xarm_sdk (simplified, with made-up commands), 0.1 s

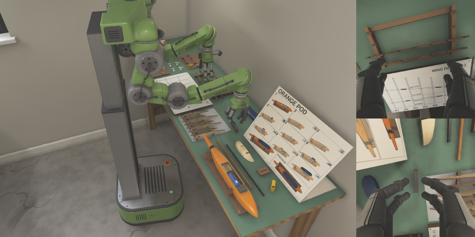R 490 -212 63, -1 -1 -100, -99 -11 1, 25, tips 18 -20 146, 18 20 147, -18 21 147, -18 -21 147. L 418 190 103, 0 0 -100, 0 -100 0, 126, tips 18 74 147, 18 -74 147, -18 -74 147, -18 74 147. Base. Camera 68 -1234 998, 9 75 -65, 99 -14 -2
right.set_servo_cartesian([490.0, -212.2, 63.1, 179.7, -0.4, -83.9])
right.set_gripper_position(165)
right.move_thumb(18.0, -20.3, 146.4)
right.move_index(18.4, 20.2, 146.7)
right.move_middle(-18.4, 20.8, 146.8)
right.move_ring(-18.4, -20.7, 146.9)
left.set_servo_cartesian([418.2, 190.2, 103.2, -179.9, 0.0, 0.0])
left.set_gripper_position(850)
left.move_thumb(18.4, 74.0, 146.6)
left.move_index(18.4, -74.1, 146.5)
left.move_middle(-18.4, -74.1, 146.5)
left.move_ring(-18.4, 74.1, 146.5)
base.move(0.0, 0.0, 0.0)

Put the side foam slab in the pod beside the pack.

right.set_servo_cartesian([489.2, -209.9, 60.7, 179.9, 0.0, -83.7])
right.set_gripper_position(167)
right.move_thumb(18.0, -20.4, 146.5)
right.move_index(18.4, 19.7, 146.6)
right.move_middle(-18.4, 20.2, 146.7)
right.move_ring(-18.4, -20.2, 146.9)
left.set_servo_cartesian([418.2, 189.8, 103.2, -179.9, 0.0, 0.0])
base.move(0.1, 0.0, 0.0)
